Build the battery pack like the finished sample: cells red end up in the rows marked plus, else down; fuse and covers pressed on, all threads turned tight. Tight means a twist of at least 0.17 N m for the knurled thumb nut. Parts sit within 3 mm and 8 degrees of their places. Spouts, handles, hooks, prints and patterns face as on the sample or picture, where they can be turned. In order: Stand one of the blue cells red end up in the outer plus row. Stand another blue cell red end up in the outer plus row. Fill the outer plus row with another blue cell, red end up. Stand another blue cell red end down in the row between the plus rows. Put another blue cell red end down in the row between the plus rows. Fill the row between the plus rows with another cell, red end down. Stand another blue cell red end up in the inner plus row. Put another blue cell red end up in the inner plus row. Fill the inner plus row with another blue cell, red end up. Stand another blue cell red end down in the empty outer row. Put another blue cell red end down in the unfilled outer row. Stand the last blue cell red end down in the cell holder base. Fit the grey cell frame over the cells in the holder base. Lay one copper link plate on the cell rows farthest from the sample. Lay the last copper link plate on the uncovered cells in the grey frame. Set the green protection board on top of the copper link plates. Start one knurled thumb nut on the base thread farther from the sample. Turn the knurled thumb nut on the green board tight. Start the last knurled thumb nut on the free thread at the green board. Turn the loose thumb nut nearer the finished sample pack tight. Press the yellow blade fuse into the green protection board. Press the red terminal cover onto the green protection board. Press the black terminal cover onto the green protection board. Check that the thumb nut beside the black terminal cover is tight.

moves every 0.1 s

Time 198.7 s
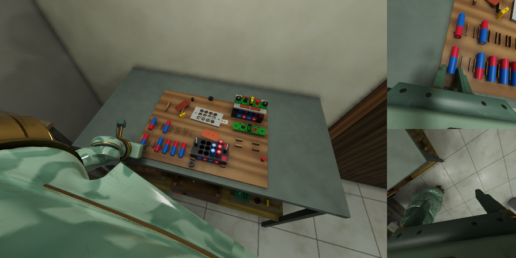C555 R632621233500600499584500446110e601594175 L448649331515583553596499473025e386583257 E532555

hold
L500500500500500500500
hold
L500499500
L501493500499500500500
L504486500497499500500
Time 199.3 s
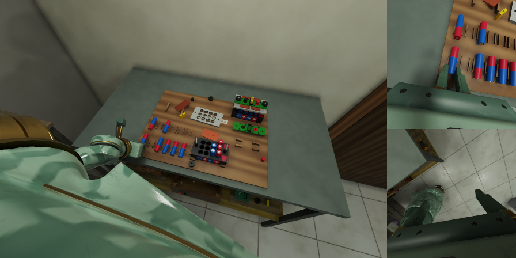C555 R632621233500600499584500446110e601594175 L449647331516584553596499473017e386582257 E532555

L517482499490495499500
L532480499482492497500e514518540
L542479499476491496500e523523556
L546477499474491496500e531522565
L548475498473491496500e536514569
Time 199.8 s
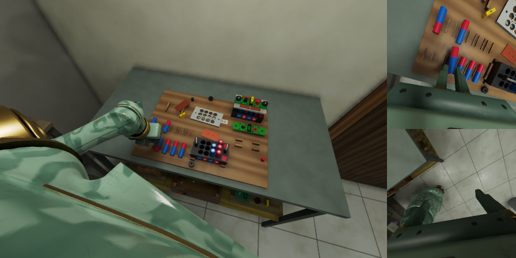C555 R632621233500600499584500446110e601594175 L468636330514597521599488491017e395591279 E532555

L548474498473490496500
L548474499473490496500
L547475499472490496500
L547474498472490496500
L547474498473490496500e539492536
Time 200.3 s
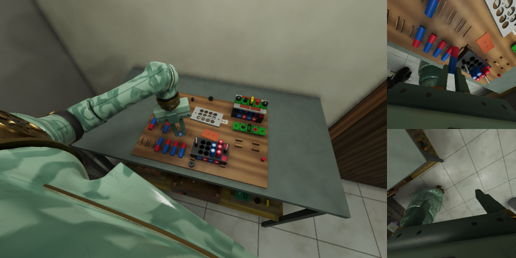C555 R632621233500600499584500446110e601594175 L493623329519595475597485517017e416588311 E532555

L546476498473489495500e540496527
L545480498473489495500e538497520
L544488498473489496500e538501513
L541498498474489496500e537506506
L534513498476490496500e533512497
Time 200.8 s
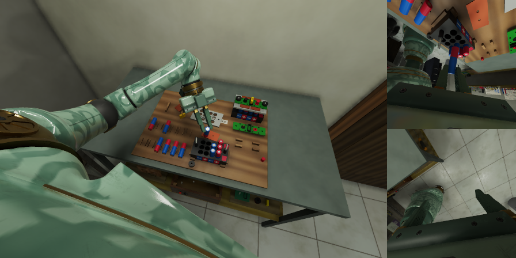C555 R632621233500600499584500446110e601594175 L516617328534571438591493542017e437588321 E532555

L527524499479491497500e529515492
L517524499485494498500
L509518499492496498500
L503510499497498499500
L500504499
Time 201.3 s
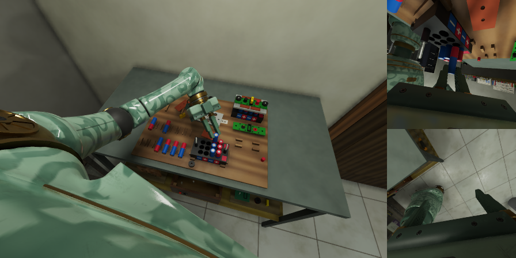C555 R632621233500600499584500446110e601594175 L522626327541556428587500550017e447593318 E532555

hold
hold
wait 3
L500501500
L500502500
L500504500
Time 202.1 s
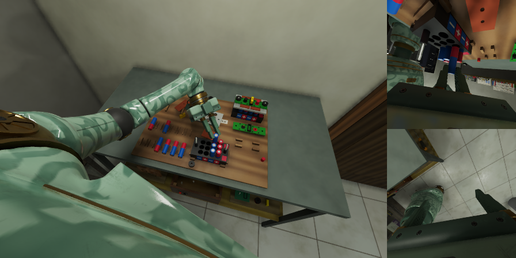C555 R632621233500600499584500446110e601594175 L522627327541556428587500549017e447593317 E532555

L500505500
L500505500
L500505500
L499505500
L499505500
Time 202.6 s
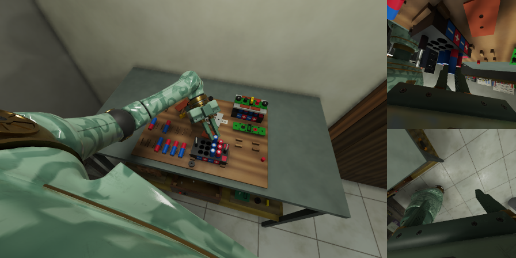C555 R632621233500600499584500446110e601594175 L522630328541556428587500549017e448594317 E532555

L500505500
L500505499
L500505499
L500506500
L500505500
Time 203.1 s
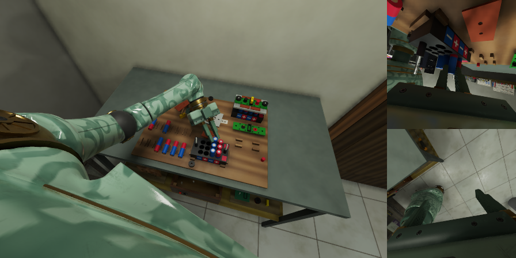C555 R632621233500600499584500446110e601594175 L522634328541556428587500549017e449595316 E532555

L500505500
hold
hold
hold
L499500500499500500510
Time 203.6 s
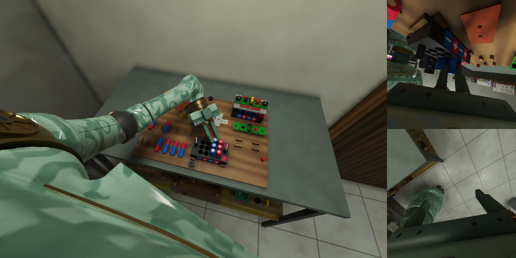C555 R632621233500600499584500446110e601594175 L522635328541556428587500550018e450595316 E532555

L499500500499500500505
hold
hold
L499497501
L498492504501500500500
L493490508503504500500
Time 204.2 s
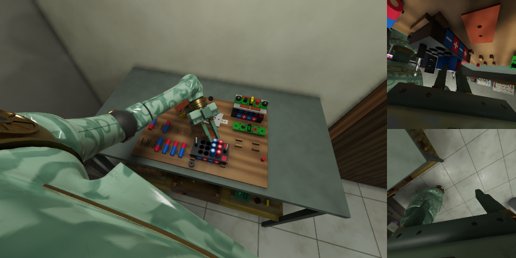C555 R632621233500600499584500446110e601594175 L522633328541556428587500550022e449594317 E532555

L486494511506511501500
L480500513509518502503
L475504512512524502500e509487511
L469505508513526502500
L464505501513526502500e487491507
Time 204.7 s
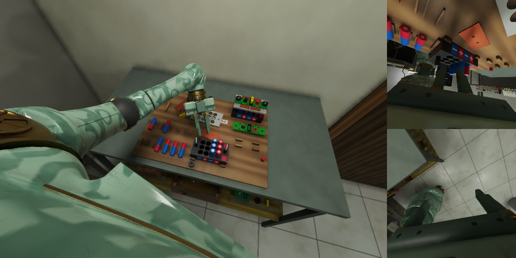C555 R632621233500600499584500446110e601594175 L510634334515569430598496517025e451588322 E532555

L461507496513526502500e476491506
L460511492512525502500e472494503
L466515492510521502500
L479517495507514502500
L491515498503507501500
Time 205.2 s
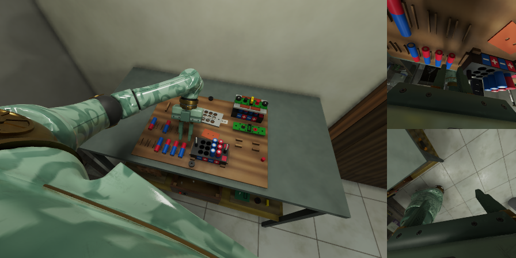C555 R632621233500600499584500446110e601594175 L492640332487582445597500476025e440587323 E532555

L498508500501503500500
L499502500
hold
hold
hold
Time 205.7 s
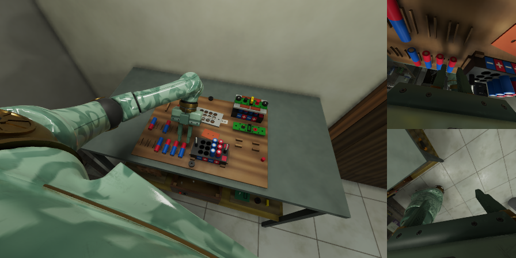C555 R632621233500600499584500446110e601594175 L492642332485583446596500474025e440588322 E532555

L500503500
L500506499
L500511498
L499513498
L499512498
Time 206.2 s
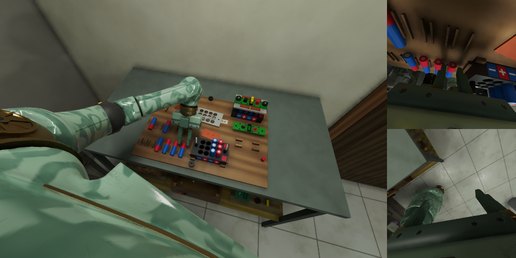C555 R632621233500600499584500446110e601594175 L491647331485583446596500474025e441590320 E532555

L500508499
L500504499
L500501499500500500475
hold
hold
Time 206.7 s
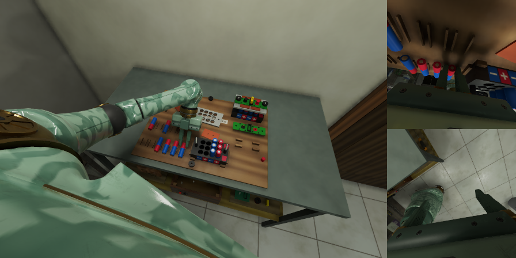C555 R632621233500600499584500446110e601594175 L492649331485583446596500474017e442591319 E532555

hold
L500498500
L500492500
L500483500502501499500
L503470500506503495500e484491504
L506459499511505491500e479489504
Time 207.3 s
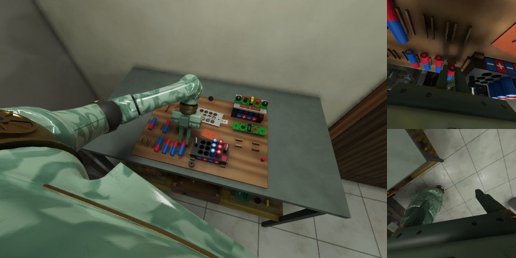C555 R632621233500600499584500446110e601594175 L492644331486584448596499473017e438588321 E532555

L507455497515507489500e476489503
L508457495518509487500e478492500
L509468492519510485500
L509479489520511484500
L509490488521511483500
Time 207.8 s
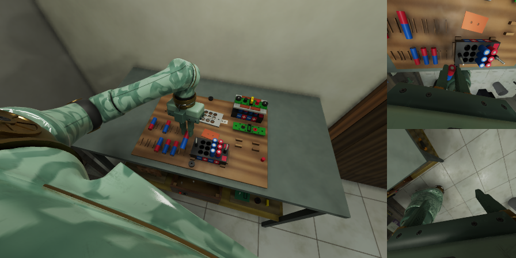C555 R632621233500600499584500446110e601594175 L497623327505598482587487453017e426587318 E532555

L509497489521510483500e488531462
L511500490521510484500e492535453
L513500492522510484500
L515499495522510484500
L517499498522510484500
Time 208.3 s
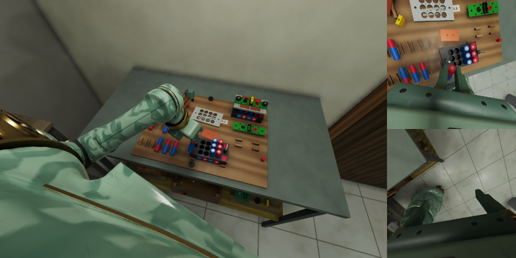C555 R632621233500600499584500446110e601594175 L504622323536592517571484431017e421603294 E532555

L519499501522510484500
L521499503522510483500
L521503503522511483500
L519507502521510484500
L513511500515508488500
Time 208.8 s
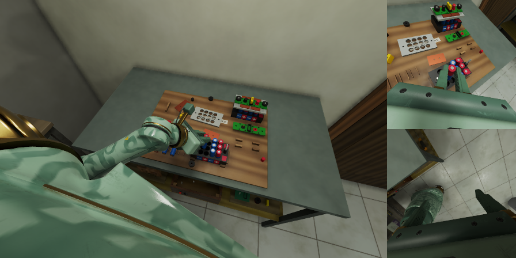C555 R632621233500600499584500446110e601594175 L514623324566564539553496415017e412605277 E532555

L507513498509505493500
L502509499504502496500
L501504500
hold
L500500499
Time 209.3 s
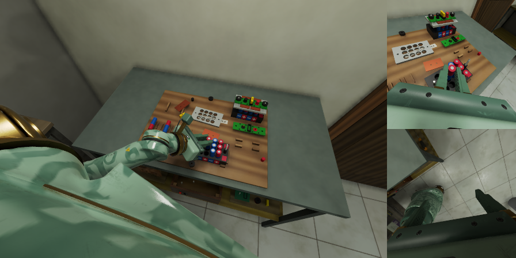C555 R632621233500600499584500446110e601594175 L516627324572556541549500413017e410604274 E532555

hold
hold
hold
hold
L500501500
L499503500501501500500
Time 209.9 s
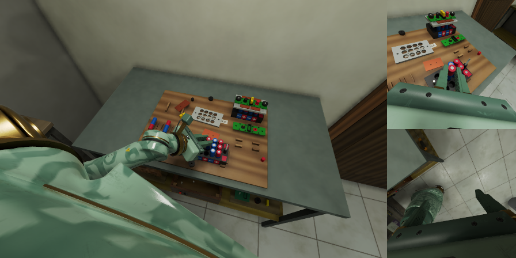C555 R632621233500600499584500446110e601594175 L516627323572556541549500413017e410604274 E532555

L499504500
L499505499
L500506499
L500506500
L500505500
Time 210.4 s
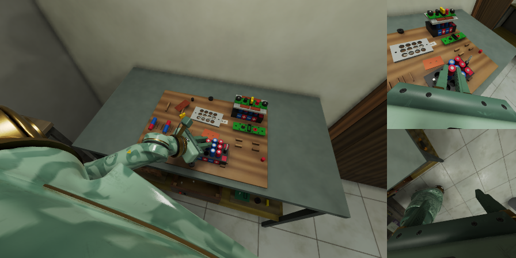C555 R632621233500600499584500446110e601594175 L516630323573556541549500413017e409603273 E532555

L499505500
L499505500
L500505500
L500505500
L500505499
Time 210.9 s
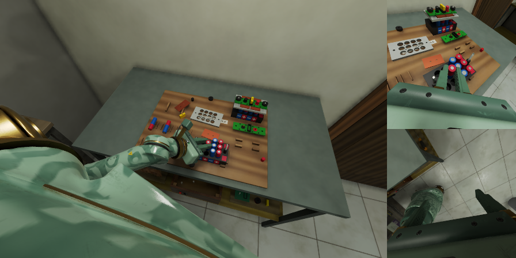C555 R632621233500600499584500446110e601594175 L516633323573556541549500413017e409604273 E532555

L500506499
L500506500
L499504500
hold
hold
hold
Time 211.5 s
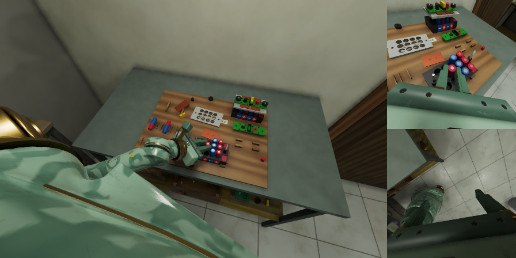C555 R632621233500600499584500446110e601594175 L516635323573555541549500413017e410604272 E532555

L500500500500500500510
L500500500500500500505
hold
hold
hold
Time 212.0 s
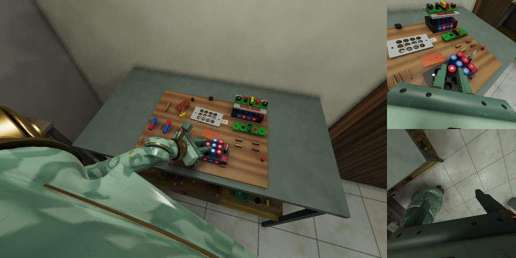C555 R632621233500600499584500446110e601594175 L516635323573556541549500413022e410604272 E532555

hold
L498496499
L495491497
L492481497499499501500
L489467500499496501500
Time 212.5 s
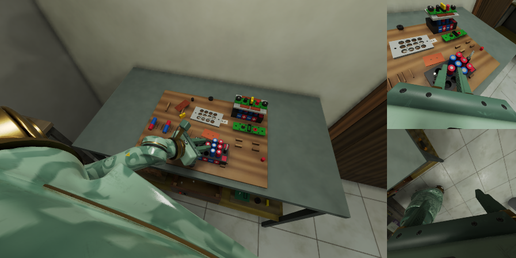C555 R632621233500600499584500446110e601594175 L514631322572556541549500413022e408603272 E532555

L479471506496490503500
L465491513492482506500
L454508515490476507503
L447516512490473508500
L442518506490472508500
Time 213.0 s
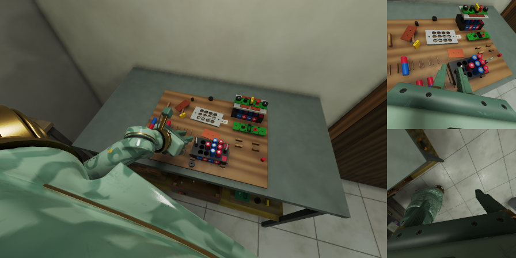C555 R632621233500600499584500446110e601594175 L497627328553567551572496430025e406602263 E532555

L441518498490473508500
L442520493490476508500
L447522491491479507500
L460523493494484505500
L478522496497490503500
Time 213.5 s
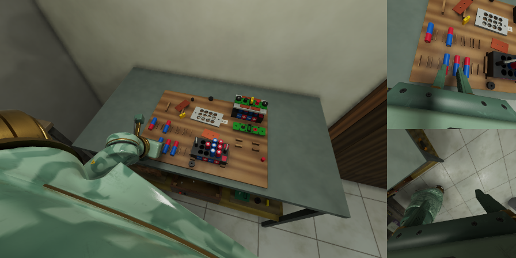C555 R633621233500600499584500446110e601594175 L467638326519582554595498469025e405599246 E532555

L491516498498496502500
L497507499499499501500
hold
L500500500
hold
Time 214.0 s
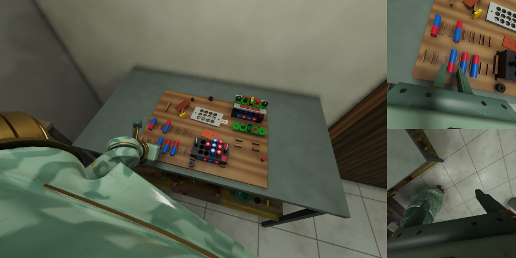C555 R632621233500600499584500446110e601594175 L465642326516583554596499473025e406599244 E532555

L500502500
L500505500
L500509501
L501512502
L501513501
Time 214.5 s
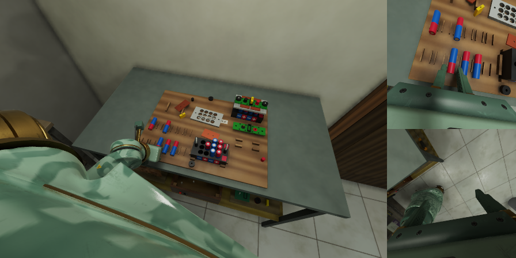C555 R632621233500600499584500446110e601594175 L465647326515583554596500473025e406600245 E532555

L500510500
L500506500
hold
L500500500500500500475
hold
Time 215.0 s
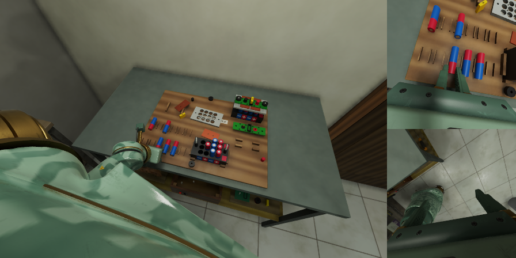C555 R632621233500600499584500446110e601594175 L465649326516583554596499473017e407600245 E532555

hold
hold
L500495500
L501486500498499500500
L505475500492496499500e507509514
L512465499482493497500e513517537
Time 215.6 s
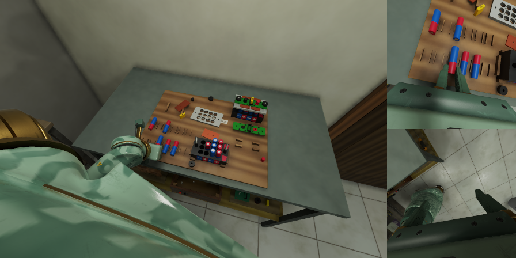C555 R633621233500600499584500446110e601594176 L466643326515585550597497476017e408602247 E532555

L519463500475491496500e520520562
L527469504472490496500e522513582
L534477509472490496500e515497595
L537485511472490497500e512483593
L537491511471490497500e512474580
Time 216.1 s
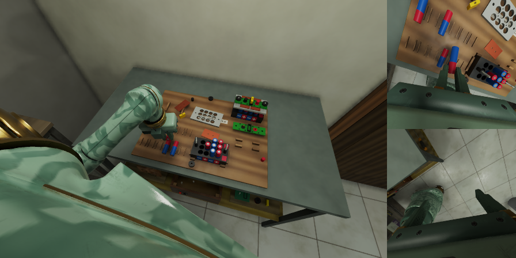C555 R632621233500600499584500446110e601594175 L479630328515598511599486496017e417604288 E532555

L538494510471489496500e519476563
L538495507472488495500e526484543
L538495504471488495500e530490531
L536494501471488495500e531493524
L534494498472489496500e529496517
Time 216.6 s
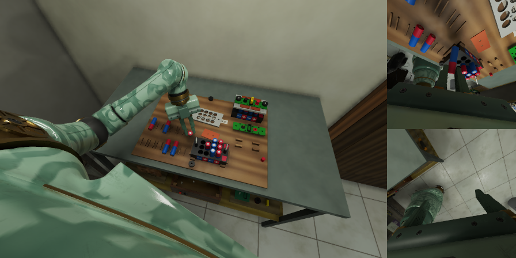C555 R632621233500600499584500446110e601594175 L501627331524588459595486527017e431595312 E532555

L533495495472489496500e528497512
L532495494472488496500e527499508
L527498495475490496500
L519503496482492497500
L511505498489495498500
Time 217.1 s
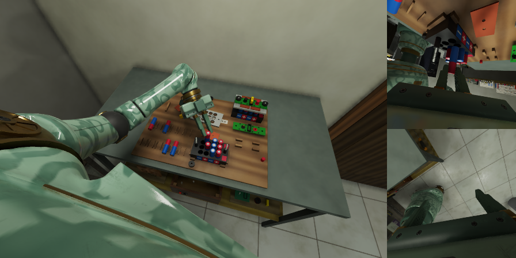C555 R632621233500600499584500446110e601594175 L516626329539559430588499548017e444595315 E532555

hold
hold
hold
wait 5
L500500500
L500502500
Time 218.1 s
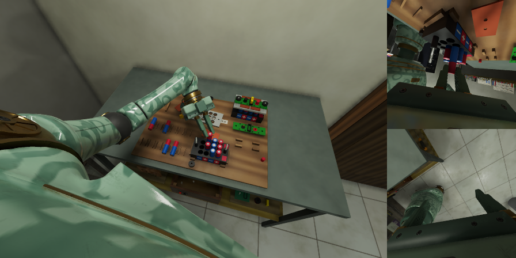C555 R632621233500600499584500446110e601594175 L517627329541556428587500549017e445595315 E532555

L500504500
L499505500
L499505500
L500505500
L500506500
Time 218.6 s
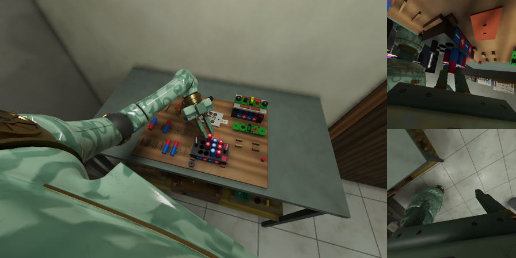C555 R632621233500600499584500446110e601594175 L517629329541556428587500549017e446596315 E532555

L500505500
L500505500
L500505500
L500505500
L500505500
